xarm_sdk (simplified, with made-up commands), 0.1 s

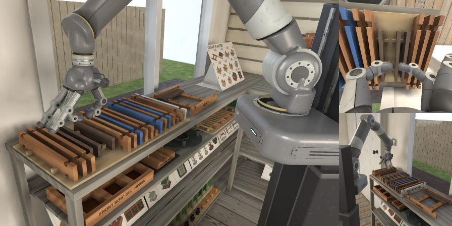R 637 -103 114, 3 4 -100, 64 77 5, 12, tips 0 -19 158, 30 123 158, 0 16 160, -30 122 159. Base. Camera 434 618 448, -9 -92 -39, -100 7 6
arm.set_servo_cartesian([636.6, -103.5, 114.0, 177.0, 0.0, 140.1])
arm.set_gripper_position(65)
arm.move_thumb(0.0, -19.0, 157.8)
arm.move_index(30.3, 123.2, 158.4)
arm.move_middle(0.0, 16.0, 159.7)
arm.move_ring(-30.3, 122.4, 159.1)
base.move(0.0, 0.0, 0.0)

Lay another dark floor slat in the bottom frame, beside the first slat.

arm.set_servo_cartesian([641.8, -94.8, 103.8, 177.0, -0.1, 140.0])
arm.move_thumb(0.0, -18.9, 157.9)
arm.move_index(30.3, 125.5, 156.8)
arm.move_middle(0.0, 16.3, 159.9)
arm.move_ring(-30.3, 126.0, 156.3)
